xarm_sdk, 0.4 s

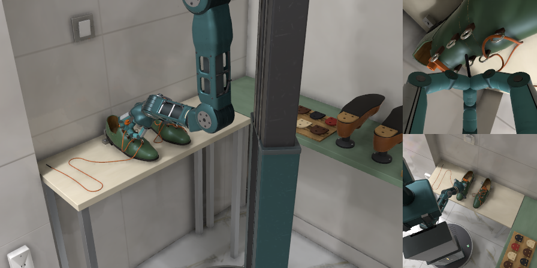R 353 -301 101, 61 -32 -73, 35 93 -11, 0, tips 0 -7 137, 7 4 137, -7 4 136. Base. Camera 148 1215 934, -4 -87 -49, -100 5 -1
arm.set_servo_cartesian([353.2, -301.2, 101.5, -171.2, 42.5, 165.1])
arm.set_gripper_position(0)
arm.move_thumb(0.0, -7.3, 137.4)
arm.move_index(6.6, 3.8, 137.4)
arm.move_middle(-6.8, 3.9, 135.6)
base.move(0.0, 0.0, 0.0)

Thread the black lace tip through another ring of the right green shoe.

arm.set_servo_cartesian([360.1, -316.1, 97.7, -164.1, 41.4, 176.7])
arm.move_thumb(0.0, 0.7, 131.4)
arm.move_index(-3.3, -2.2, 129.4)
arm.move_middle(0.2, 0.0, 129.6)
base.move(-0.1, 0.0, 0.0)
